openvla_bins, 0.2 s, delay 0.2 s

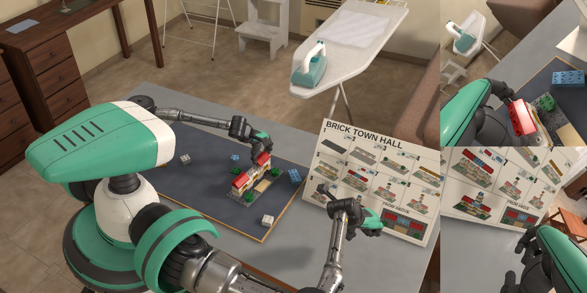R 415 261 1271, 8 76 65, 88 -36 32, 19, tips 17 23 106, 17 70 108, 6 43 74, -10 40 66, -21 39 60. L 151 35 1582, 8 76 65, -65 53 -54, 58, tips 14 -11 124, 23 -84 125, 7 -84 125, -11 -43 56, -22 -42 50. Base. Camera 1148, -8 -76 -64

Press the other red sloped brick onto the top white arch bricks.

128 128 128 128 128 128 50 128 128 128 128 128 128 128 128 128 128 128 128 128 128 128 128 130 130 128 128 128 116 128 128 128 128 128 128 128 128 128 128 128 128 128 128 128 128 128 128
